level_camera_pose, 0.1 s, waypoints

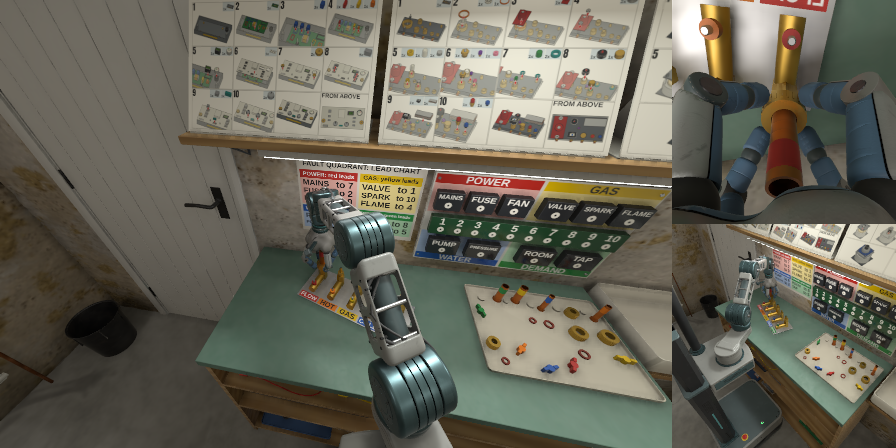R -49 647 609, 0 100 0, -39 0 92, 44, tips 0 -31 157, 32 0 157, 0 31 158, -31 0 157. Base. Camera 736, 0 61 79, 100 0 0
R488662402500600500461500592044t500500500i500500500m500500500r500500500 B500500500

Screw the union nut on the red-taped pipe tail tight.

R488662402500600500458500591025t500505500i496500500m500495500r504500500
